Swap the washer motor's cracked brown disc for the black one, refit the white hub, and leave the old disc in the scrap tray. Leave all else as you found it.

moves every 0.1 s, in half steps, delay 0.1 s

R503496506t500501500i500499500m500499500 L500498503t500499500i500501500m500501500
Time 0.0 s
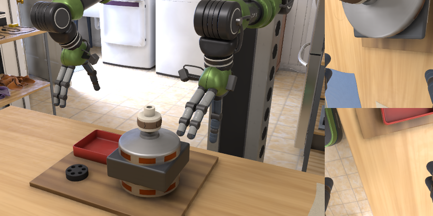C523 R443594494500600500447500415126t500425646i512574647m488574647e475508549 L523588421475588459547548574126t500575645i512426647m488426647e575525504

R498498496497510506500t500509500i500491500m500491500 L499488510503488503500t500491500i500509500m500509500
R491502481492526517500t500512500i500488500m500488500 L494474519509468505500t500488500i500512500m500512500
R484502464487542526500t500511499i500489499m500489499 L489458530510448509500t500489500i500511500m500511500
R481500453484552532500t500510499i500490499m500490499 L486452536510438512500t500489500i500511500m500511500
R479494446480558531500t500511500i500489500m500489500 L488450540511434515500t500489500i500511500m500511500
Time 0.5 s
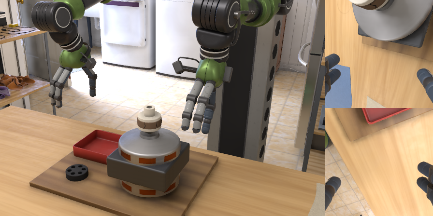C523 R440595488487599496431488429102t500440645i512559647m488559647e476508549 L521582425481589458524545586103t500561646i512441647m488441647e575527506

R479490446477558528500t500512500i500488500m500488500 L488450540512432516500t500489500i500511500m500511500
R485484454478556524500t500512500i500488500m500488500 L486450539515432516500t500489500i500511500m500511500
R497478470484556518500t500512500i500488500m500488500 L486452539518434516500t500489500i500511500m500511500
R509472481488556510500t500502500i500499500m500499500 L486452536520434513500t500489500i500511500m500511500
R518466489490558508500t500509500i500493500m500493500 L487454535523434510500t500497500i500503500m500503500
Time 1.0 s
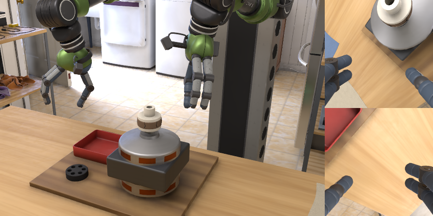C523 R436592478467594494411467467070t500456645i512543647m488543647e479512550 L518572433492592462473535590068t500543646i512458647m488458647e576530510

R524462495492560503500t500504500i500496500m500496500 L487454535526434507500t500487498i500510499m500510499
R530460497490560502500t500505500i500495500m500495500 L487456535527434506500t500497499i500502499m500502499
R534456498489560498500t500509499i500493500m500493500 L487456535524434506500t500487498i500511499m500511499
R541452502488558495500t500518496i500486498m500486498 L486456536523432507500t500503500i500499500m500499500
R548448506487558491500t500499500i500501500m500501500 L488458537519432509500t500504501
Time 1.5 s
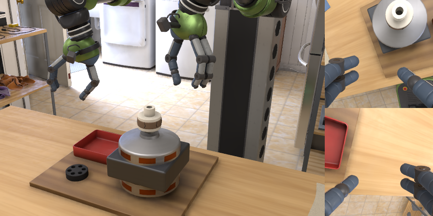C523 R442584477466594502406466507054t500465645i512536647m488536647e483519554 L515563440502597476434519572049t500533644i512466646m488466646e574529509

R556446510485556489500t500492501i500505500m500505500 L488460537519432509500
R560444514488556486500i500507501m500507501 L488460537519432509500
R566444520488554484500 L488460537517432511500
R569444519489550482500 L489462536517432511500
R567448518489546479500 L490466534517434511500
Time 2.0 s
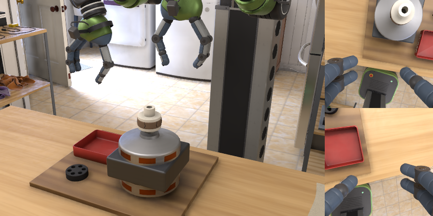C523 R455572479476597505416477549060t500461645i512538647m488538647e489528562 L512555448503600492405505531058t500539646i512463646m488463646e575530512

R567448515489542476500 L491472527515450508500
R570450515489542474500 L495484517507472504500
R567452512490538475500
R556460510492532479500
R537474507495520485500
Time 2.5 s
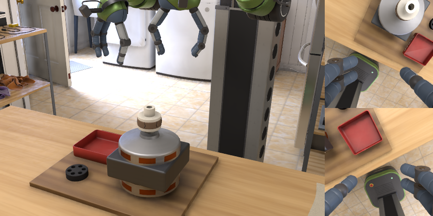C523 R470561482495600501433496575060t500461645i512538647m488538647e494534568 L511550452500600500400500504058t500539646i512463646m488463646e576532514

R519486503
R507496501500504497500
hold
hold
R502498504
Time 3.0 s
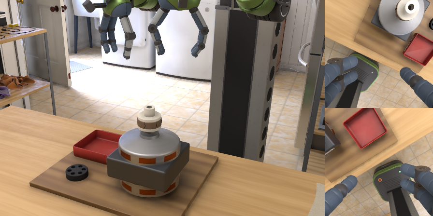C523 R473559482500600500439500579060t500461645i512538647m488538647e495535570 L511551452500600500400500504058t500539646i512463646m488463646e575532514

hold
L503498503
L504498504
L504498504
hold
hold
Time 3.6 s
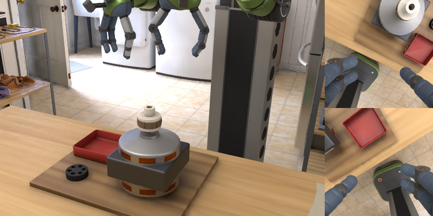C523 R474559482500600500439500579060t500461645i512538647m488538647e495535570 L511550452500600500400500504058t500539646i512463646m488463646e576532514

hold
B503500500
B512500500
B524500500
B534500500
B541500500
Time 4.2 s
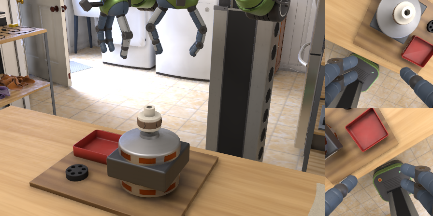C523 R471558478499600500439500579060t500461645i512538647m488538647e492535566 L508550448500600499400500504058t500539646i512463646m488463646e573532510

B544500500
B543500500
B536500500
B527500500
B515499500
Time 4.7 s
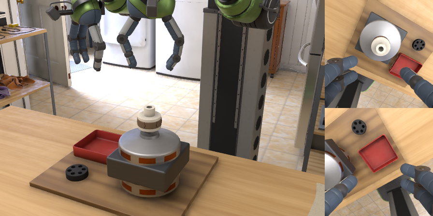C523 R458560458500600501439500579060t500461645i512538647m488538647e481535548 L496551428500600500400500504058t500539646i512463646m488463646e562533492

hold
hold
hold
hold
hold
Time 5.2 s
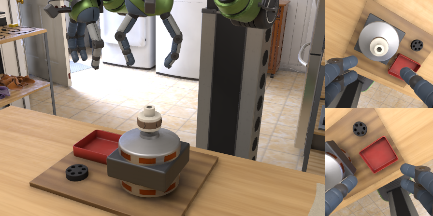C523 R458558458500600500439500579060t500461645i512538647m488538647e479535545 L496550428500600499400500504058t500539646i512463646m488463646e560533489

hold
hold
hold
hold
hold
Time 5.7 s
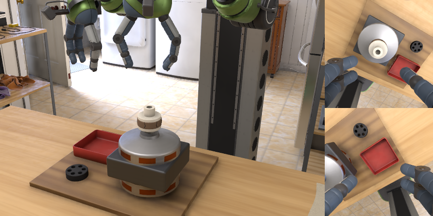C523 R457559457500600500439500579060t500461645i512538647m488538647e479535545 L495550427500600500400500504058t500539646i512463646m488463646e560533489

L502498504
hold
R500504500 L500504500
R501516501e497514497 L500516500e498514496
R502532504e499532499 L501532501e500532497
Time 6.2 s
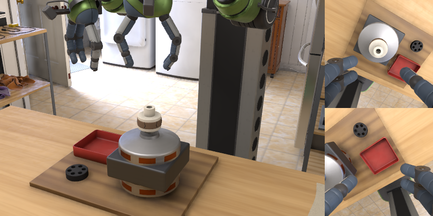C523 R457560457500600500439500579060t500461645i512538647m488538647e479536545 L495551427500600500400500504058t500539646i512463646m488463646e560533489

R502548504e499546499 L503548503e499548499
R500554503e499550499 L503554503e500550500
R501552501e499548499 L500552503e499550499
R501540501e497544494 L500540503e497544494
hold
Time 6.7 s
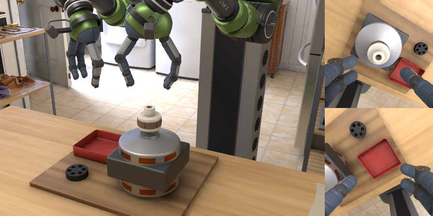C523 R457570457500600500439500579060t500461645i512538647m488538647e479544545 L495562427500600500400500504058t500539646i512463646m488463646e560542490

hold
hold
R502500504
hold
L501500501
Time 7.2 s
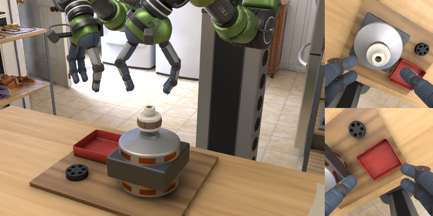C523 R458572457500600500439500579060t500461645i512538647m488538647e479548545 L495563428500600500400500504058t500539646i512463646m488463646e560545489

L501506501
L501524501
L502544504
L502558504
L500562506
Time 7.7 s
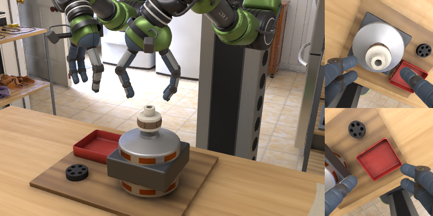C523 R457572457500600500439500579060t500461645i512538647m488538647e479548545 L495568427500600500400500504058t500539646i512463646m488463646e560546490

L500558503
L500550503500500500500
L503532503
hold
hold
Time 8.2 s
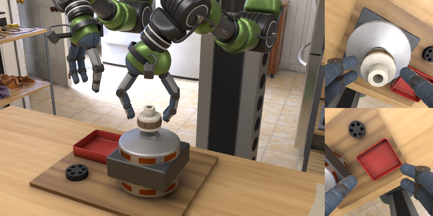C523 R457572457500600500439500579060t500461645i512538647m488538647e479548545 L495579428500600500400500504058t500539646i512463646m488463646e563549493

Lt500495500i500505501m500505501
hold
Lt500495500i500505500m500505500
Lt500495500i500506500m500506500
Lt500495500i500506500m500506500
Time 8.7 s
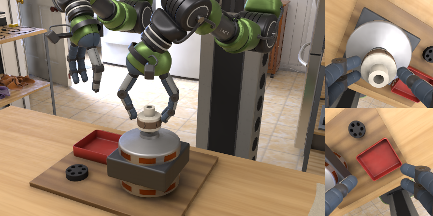C523 R457572457500600500439500579060t500461645i512538647m488538647e479548545 L495579428500600500400500504047t500533646i512468647m488468647e563549493

Lt500495500i500505500m500505500
Lt500499500i500501500m500501500
Lt500496499i500504499m500503499
Lt500492497i500506498m500506498
Lt500491497i500507498
hold
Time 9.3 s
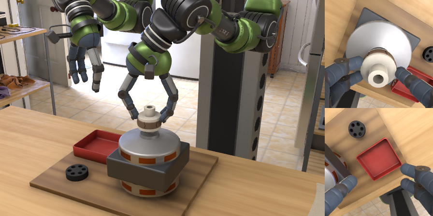C523 R457572457500600500439500579060t500461645i512538647m488538647e479548545 L495579428500600500400500504042t500530645i512470647m488471647e563549493

Lt500492499i500507499m500506499
Lm500507499
hold
hold
L500488503
L500476503
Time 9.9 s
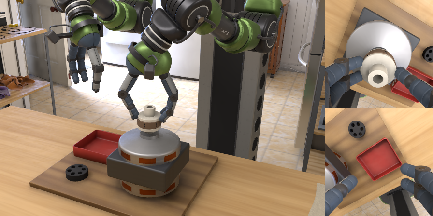C523 R457572457500600500439500579060t500461645i512538647m488538647e479548545 L495579428500600500400500504042t500530645i512470647m488471647e563549493

L501462501
L506456500
L517450494
R503498500 L531450487
R517496491 L555460475
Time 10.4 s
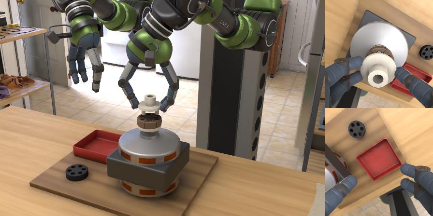C523 R457572457500600500439500579060t500461645i512538647m488538647e479548545 L496572427500600500400500504042t500530645i512471647m488471647e562548492

R534494477 L578476465
R558492458 L597490456
R575490444 L607496451
R589488432 L612498448
R596488430 L612500448
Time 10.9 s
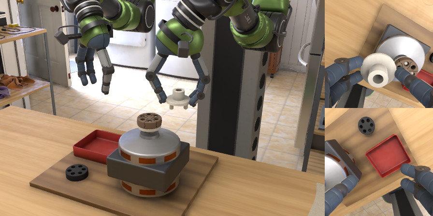C523 R468571449500600500439500579060t500461645i512538647m488538647e483545539 L515567418500600500400500504042t500530645i512471647m488471647e570548487

R596488430 L603500453
R595492432 L592498459
R585500437 L574498467
R575510444 L556498478
R559516456 L531498487
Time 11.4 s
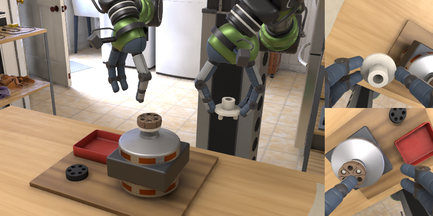C523 R486570435500600501439499579060t500461645i512538647m488538647e489539530 L534567409500600500400500504042t500530645i512471647m488471647e577547483

R544518470
R525512485
L499498504
hold
hold
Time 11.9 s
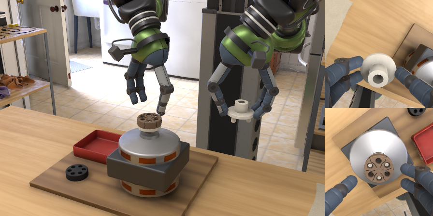C523 R495573428500600501439499579060t500461645i512538647m488538647e493536526 L538567406500600500400500504042t500530645i512471647m488471647e578547482

hold
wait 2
R499496504
R499496507 L497496503
hold
hold
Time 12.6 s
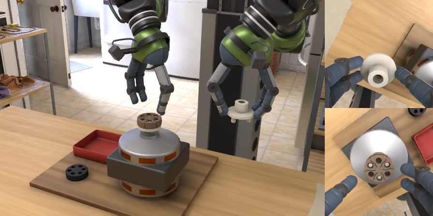C523 R495573428500600500439500579060t500461645i512538647m488538647e493536526 L538567406500600500400500504042t500530645i512471647m488471647e578547482

L499498504
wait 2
R499516501
R500536500
R500550500
R501546501499500499500
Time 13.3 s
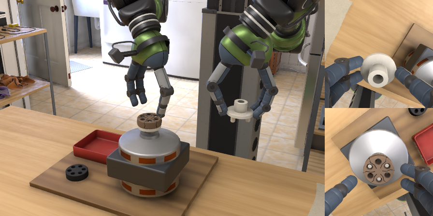C523 R495577428500600500439500579060t500461645i512538647m488538647e493537527 L538567407500600500400500504042t500530645i512471647m488471647e578547482

R500530503
R499514504
hold
Rt500504500i500496500m500496500
Rt500505500i500495500m500495500
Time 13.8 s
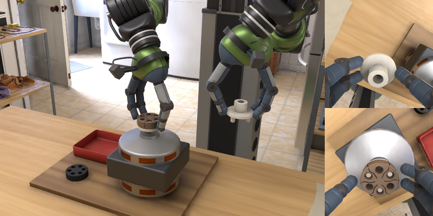C523 R495582428500600500439500579060t500461645i512538647m488538647e493537528 L538567407500600500400500504042t500530645i512471647m488471647e578547482

Rt500505500i500495500m500495500
Rt500505500i500495500m500495500
Rt500505500i500495500m500495500
Rt500505500i500495500m500495500
Rt500501500i500499500m500499500
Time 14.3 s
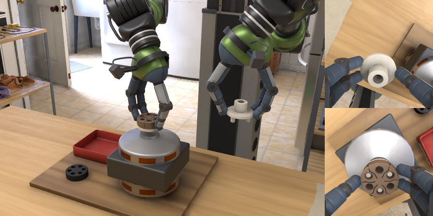C523 R495582428500600500439500579047t500468646i512531647m488531647e493537528 L538567407500600500400500504042t500530645i512471647m488471647e578547482

Rt500503499i500497499m500497499
Rt500507499i500494499m500495499
Rt500508498m500494498
Ri500493499m500494499
Rt500508499
Rt500508499m500494499
hold
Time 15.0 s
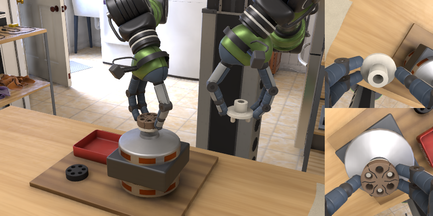C523 R495582428500600500439500579045t500469645i512531647m488530647e493537528 L538567407500600500400500504042t500530645i512471647m488471647e578547482

hold
R500488503
R500476503
R499462504
R495456509500502500500
R487460518500504500500
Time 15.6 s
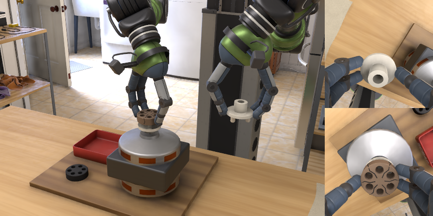C523 R495579427500600500439500579045t500469645i512531647m488530647e493537527 L538567407500600500400500504042t500530645i512471647m488471647e578547482

R475470531500506500500
R457492550500506500500
R441510568500508500500
R429528581501508499500
R423538587501508499500
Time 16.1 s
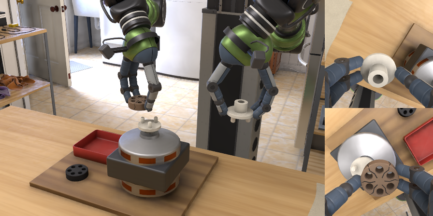C523 R487575436500600499443501582045t500469645i512531647m488530647e490544536 L538567407500600500400500504042t500530645i512471647m488471647e578547482

R423548587501508501500
R425558586501510501500
R430568580501510501500
R437580572500510500500
R453586557500508500500
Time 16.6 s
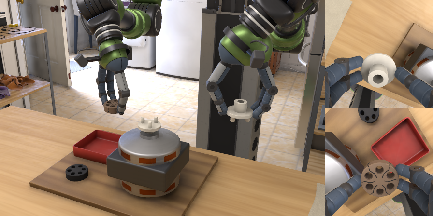C523 R472586453500600500448500585045t500469645i512531647m488530647e487552549 L538567407500600500400500504042t500530645i512471647m488471647e578547482

R467588543500508500500
R480576525501506501500
R491560513501506501500
R496534504
R500514503
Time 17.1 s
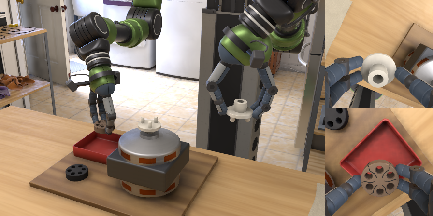C523 R465604462500600501453500588045t500469645i512531647m488530647e487556558 L538567407500600500400500504042t500530645i512471647m488471647e578546482

hold
hold
hold
R497516500497500500500
R496534499
R496546499
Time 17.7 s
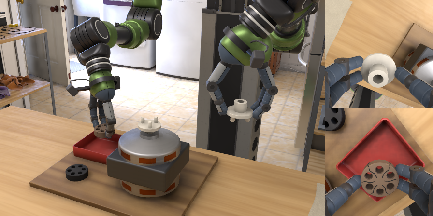C523 R465606461500600500453500588045t500469645i512531647m488530647e487556558 L538567407500600500400500504042t500530645i512471647m488471647e578546482

R497546500
R500544500
R500540503t500506499i500495499m500495500
R500526503t500502500i500498500m500498500 L500498503
R500512503t500499500i500501500m500501500
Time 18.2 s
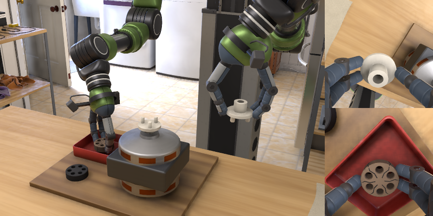C523 R464617461500600500453500588045t500469645i512531647m488531647e487556558 L538567407500600500400500504042t500530645i512471647m488471647e578547482

Rt500498500i500502500m500502500
Rt500497500i500503500m500503500
Ri500503500m500503500
Rt500498500
Rm500503500
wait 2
Rm500500499
hold
Rm500499500
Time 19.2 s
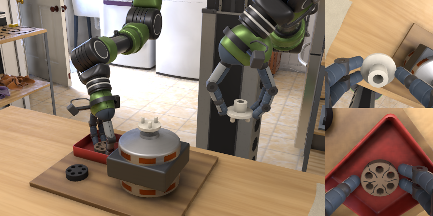C523 R464618461500600500453500589053t500465646i512535647m488535646e487556558 L538567407500600500400500504042t500530645i512471647m488471647e578546482

hold
R500496503
R500480503
R500458503t500496500i500504500m500503500
R497438497
R497432492500502500500i500503500m500503500
R488440475500504500500
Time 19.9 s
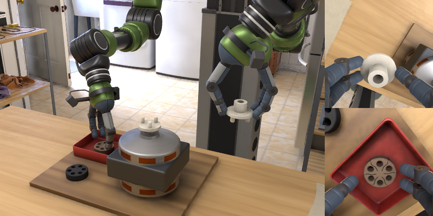C523 R464611461500600499454500589059t500461646i512538647m488537647e487556558 L538567407500600500400500504042t500530645i512471647m488471647e578546482

R481454456500506500500
R468478431500508500500
R459496411500508500500
R456512406500508500500
R459518411500506500500
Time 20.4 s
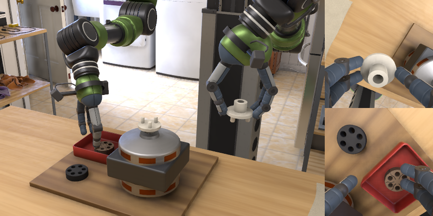C523 R458604447500600500458500591060t500461646i512538647m488538647e482550547 L538567407500600500400500504042t500530645i512471647m488471647e578546482

R468518431
R476514449499504501500
R486508474
hold
hold
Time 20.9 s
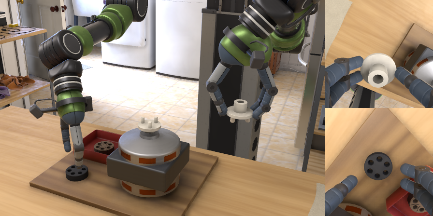C523 R452608434500600500461500592060t500461646i512538647m488538647e476536530 L538567406500600500400500504042t500530645i512471647m488471647e578547482

R500498503
hold
hold
R501512501499500499500
R502526504
R502538504
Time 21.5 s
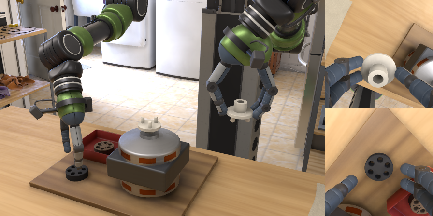C523 R452609433500600500461500592060t500461646i512538647m488538647e476536530 L538567407500600500400500504042t500530645i512471647m488471647e578547482

R502540504
R500540503
R500534503
R502522504
hold
